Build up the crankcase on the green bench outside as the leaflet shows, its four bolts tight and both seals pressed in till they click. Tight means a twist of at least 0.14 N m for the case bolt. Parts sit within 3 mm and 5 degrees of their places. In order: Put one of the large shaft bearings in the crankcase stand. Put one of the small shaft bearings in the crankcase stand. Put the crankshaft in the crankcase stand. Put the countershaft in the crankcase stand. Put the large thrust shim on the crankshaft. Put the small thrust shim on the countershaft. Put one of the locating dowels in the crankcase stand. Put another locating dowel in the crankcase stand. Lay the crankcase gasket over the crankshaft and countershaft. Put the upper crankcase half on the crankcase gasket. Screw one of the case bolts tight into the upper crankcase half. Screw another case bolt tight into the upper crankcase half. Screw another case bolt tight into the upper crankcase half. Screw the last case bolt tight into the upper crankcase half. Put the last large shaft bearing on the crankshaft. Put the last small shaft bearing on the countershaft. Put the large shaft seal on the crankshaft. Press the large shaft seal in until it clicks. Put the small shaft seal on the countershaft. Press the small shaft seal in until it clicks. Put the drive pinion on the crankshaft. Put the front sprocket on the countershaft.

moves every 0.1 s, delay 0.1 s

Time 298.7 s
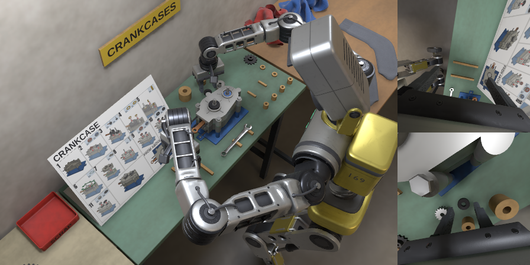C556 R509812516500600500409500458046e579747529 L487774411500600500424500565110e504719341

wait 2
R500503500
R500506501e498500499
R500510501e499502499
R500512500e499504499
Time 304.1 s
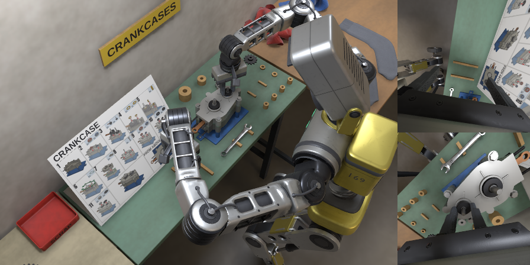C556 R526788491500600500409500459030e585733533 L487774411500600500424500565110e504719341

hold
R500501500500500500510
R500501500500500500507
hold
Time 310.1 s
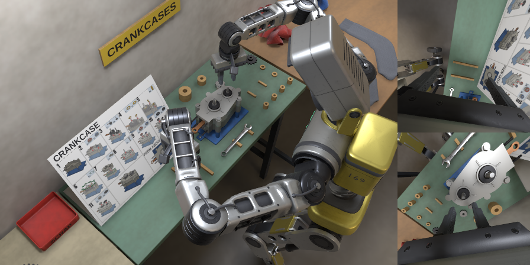C556 R525780499500600500406500465049e587730533 L487774411500600500424500565110e504719341

R495530538500507500500
R496535535500508500500
R496538531500508500500
R497540527501508500500
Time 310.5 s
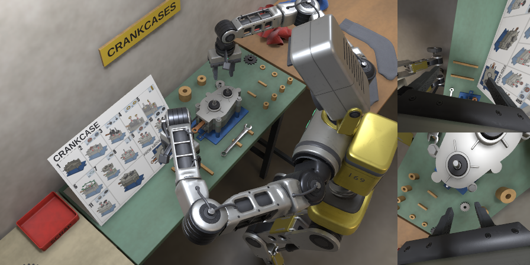C556 R523793515500600500403500476050e591736536 L487774411500600500424500565110e504719341

R497537523501507500500
R497531518500506501500
R498521512500504501500e500506500
R500512508500503500500
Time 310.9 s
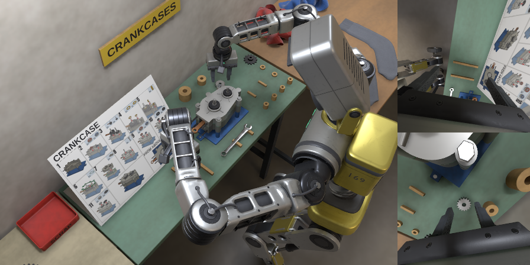C556 R521809524500600500401500486050e592744537 L487774411500600500424500565110e504719341

R499505503
hold
R500500500
hold
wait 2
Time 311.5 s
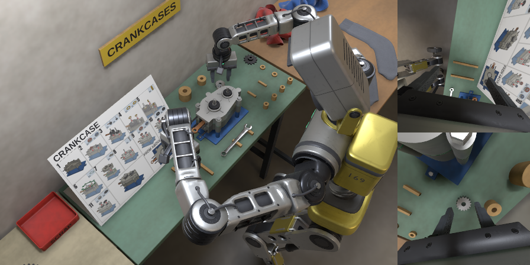C556 R521811525500600500401500487050e592744537 L487774411500600500424500565110e504719341

R500503500
R500508499
R501514499
R501516500
R500514500
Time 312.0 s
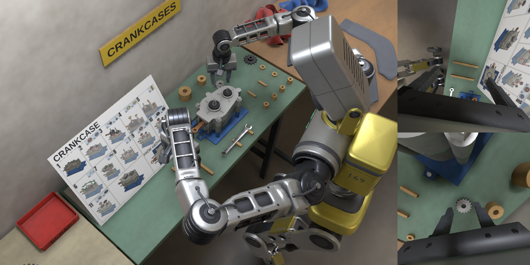C556 R521814525500600500401500487050e591746536 L487774411500600500424500565110e504719341

R500509500
R500504500
hold
hold
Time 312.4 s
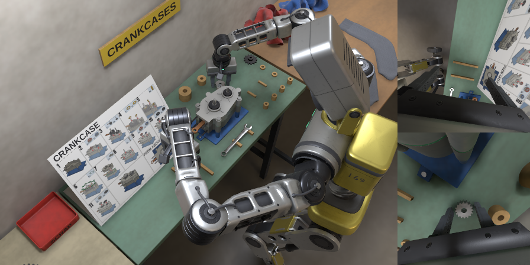C556 R522818525500600500401500487050e591748536 L487774411500600500424500565110e504719341

R500500500500500500478
hold
hold
hold
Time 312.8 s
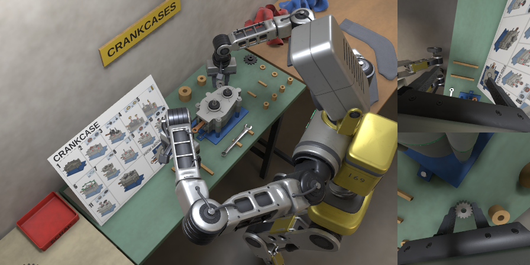C556 R521818525500600500401500487037e591748536 L487774411500600500424500565110e504719341

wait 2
R500495500
R500489499
R499478497
R499469494500501500500
R498462487500502500500
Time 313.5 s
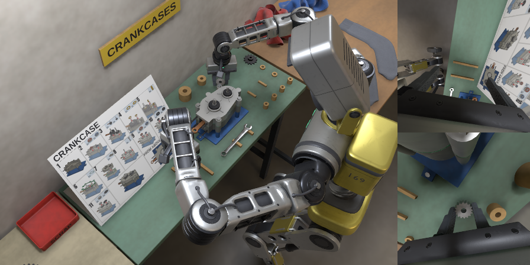C556 R521813525500600500401500487037e591746536 L487774411500600500424500565110e504719341

R496458480500503500500e494478497
R495457475500503500500
R495458473500502500500
R495461469500502500500
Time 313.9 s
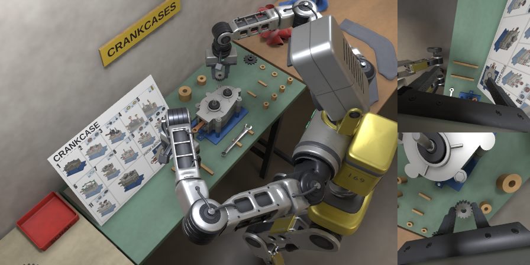C556 R520796517500600500400500491037e590737536 L487774411500600500424500565110e504719341

R494464466500503500500
R494469462500503499500
R493473459500502499500
R492475458500502500500e480484483
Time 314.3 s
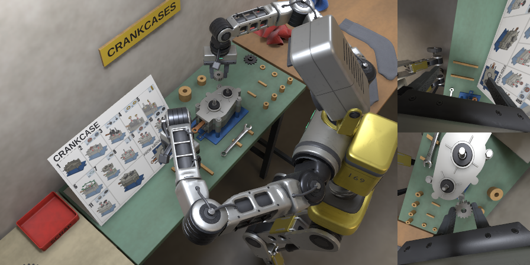C556 R518780502500600500400500495037e583731531 L487774411500600500424500565110e504719341

R493477458499503500500e481483482
R494484461
R494493466500502500500
R496508478
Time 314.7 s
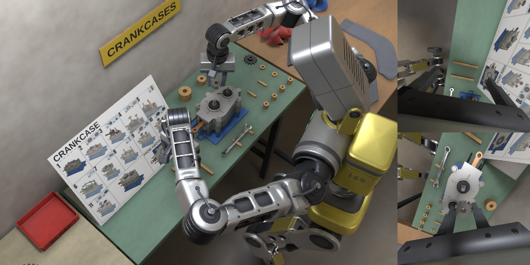C556 R515770484501600500400500498037e575724523 L487774411500600500424500565110e504719341

R498520489500501501500
R499521496
R500514499500501500500
R500507500
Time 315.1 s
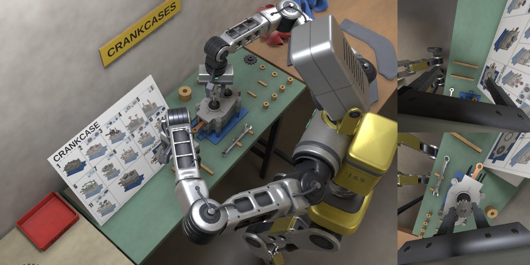C556 R514776477500600500400500500037e571727521 L487774411500600500424500565110e504719341

hold
hold
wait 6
R500500500
R501502500
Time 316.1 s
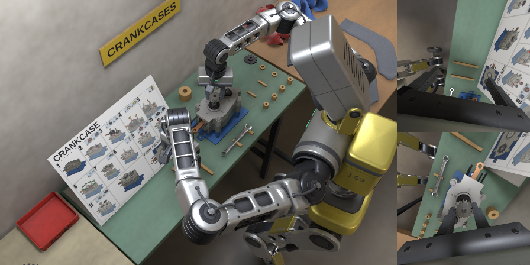C556 R514778477500600500400500501037e571728521 L487774411500600500424500565110e504719341

R501504500
R500507500
R500511500
R500514500500499500500
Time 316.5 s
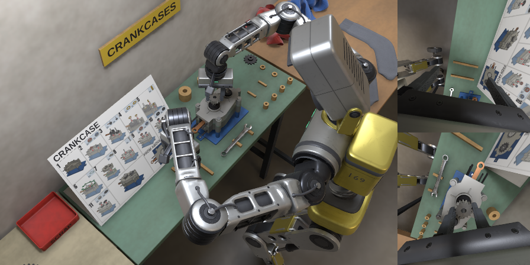C556 R514781477500600500400500501037e571729521 L487774411500600500424500565110e504719341

R500512500
R500508500e500501500
Re501497500
hold
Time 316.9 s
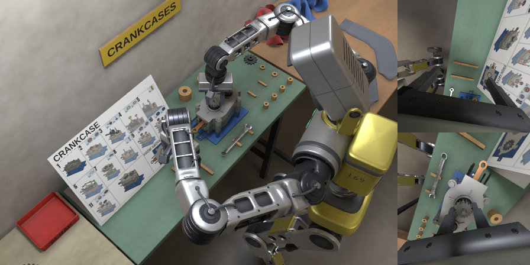C556 R514785477500600500400500500037e571731521 L487774411500600500424500565110e504719341

R500500500
hold
R500500500500500500510
R500500500500500500508
hold
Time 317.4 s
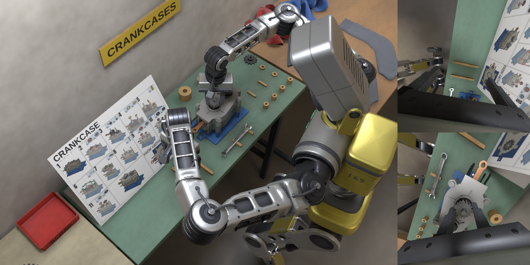C556 R514785477500600500400500500048e571731521 L487774411500600500424500565110e504719341

hold
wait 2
R500495499
R500488500
R501479502500501500500
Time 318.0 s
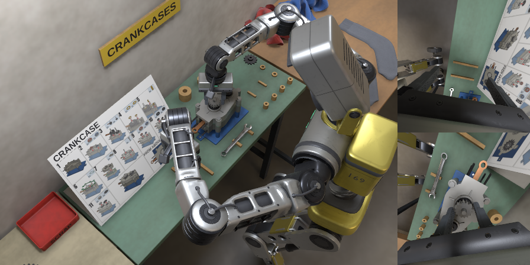C556 R514785477500600500400500500045e571730521 L487774411500600500424500565110e504719341

R504475507500503500500
R510482520500504500500
R516493532500505500490
R520502541500506500500
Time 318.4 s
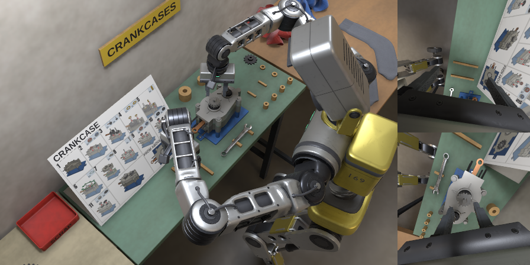C556 R516776481500600500400500504045e574727524 L487774411500600500424500565110e504719341

R522508544500506500500e534505524
R522513544500506499500e536505522
R521516543500506499500
R521519542500506500500
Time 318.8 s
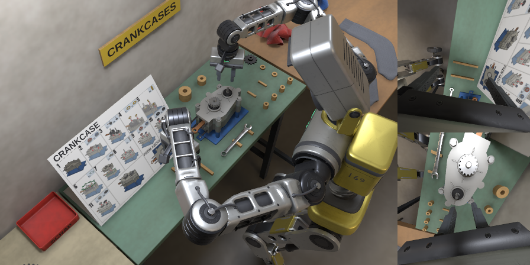C556 R525779500500600500401500513035e589729534 L487774411500600500424500565110e504719341

R521521542500506500500
R521522542500506500500
R520522541500507500500
R520522541500507500500e529509507
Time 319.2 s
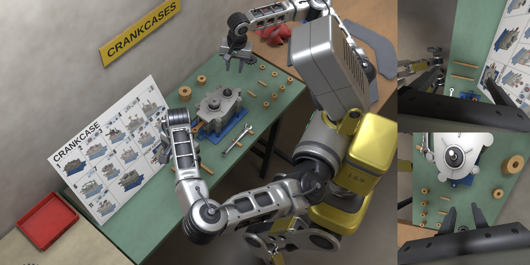C556 R534788519500600500402500522035e603735540 L487774411500600500424500565110e504719341

R520522541500506500500e527507505
R521522541501506500500e523506503
R520522541501506500500
R520521541500506500500
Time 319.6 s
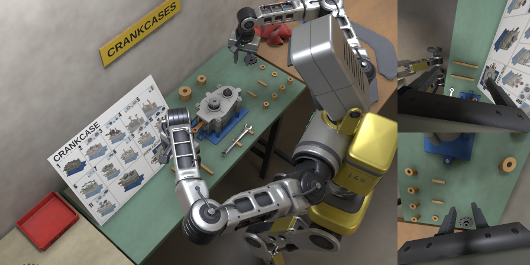C556 R543798537500600500405500532035e615738543 L487774411500600500424500565110e504719341

R520522540500506500500
R518520536500506500500
R515516530500505500500
R510511520501503500500
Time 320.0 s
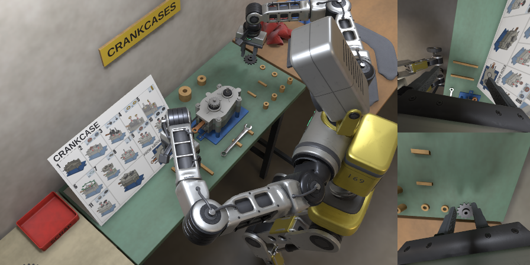C556 R551807554500600499408500540035e622742543 L487774411500600500424500565110e504720341

R506506512501502500500
R503503506
hold
hold
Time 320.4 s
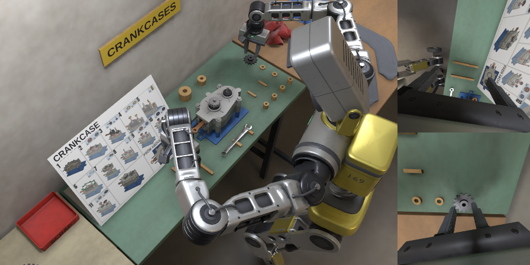C556 R554810561500600500410500543035e624744543 L487774411500600500424500565110e504720341

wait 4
R499499500
hold
hold
hold
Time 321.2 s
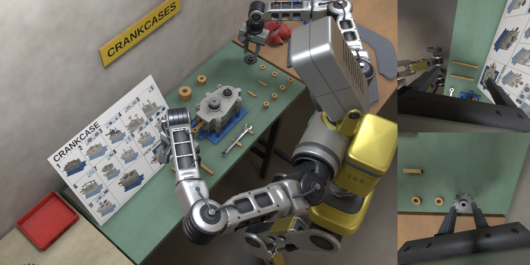C556 R554810561500600500410500543035e623744543 L487774411500600500424500565110e504720341

R500504500
R500508500
R500513500
R500515501
R500513501
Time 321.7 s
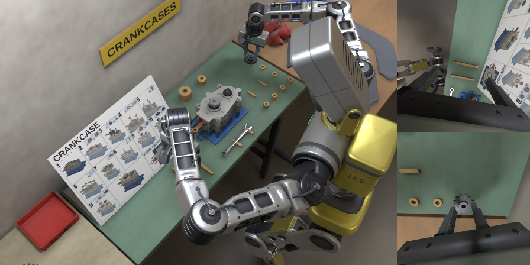C556 R554813561500600500410500543035e623745543 L487774411500600500424500565110e504720341

R500508500
R500504499
hold
R500500500
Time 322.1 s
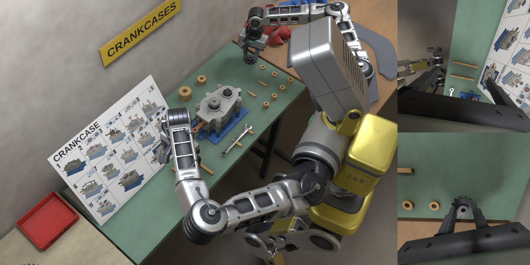C556 R554817561500600500410500543035e622746543 L487774411500600500424500565110e504720341

R500500500500500500478
hold
hold
hold
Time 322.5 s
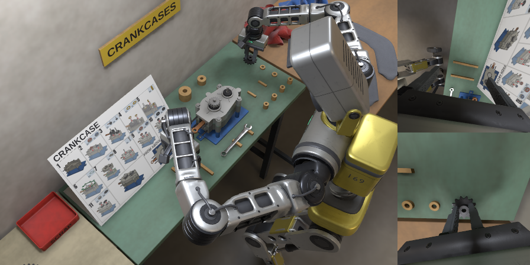C556 R554817561500600500410500543023e622746543 L487774411500600500424500565110e504720341

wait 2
R500495500
R500488499
R497479494500502500500
R494472487500504500500
R489471474500504500500
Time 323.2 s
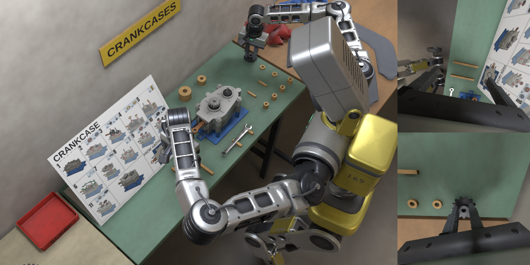C556 R554813560500600500410500544023e623745543 L487774411500600500424500565110e504720341

R485473463500505500500
R482475459500505500500e487489500 Le500500500
R482475458499505500500
R483476458499505499500
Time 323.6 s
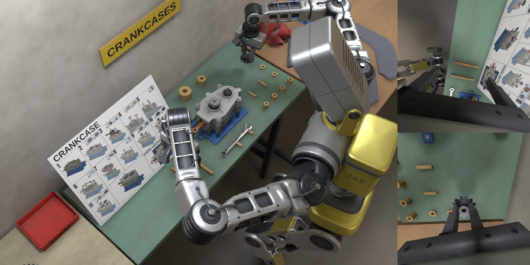C556 R548801545500600501414499551023e620741543 L487774411500600500424500565110e504720341

R482476458500505500500
R482476458500505500500
R482475458499505500500e475488495
R482476459500506500500e473485493
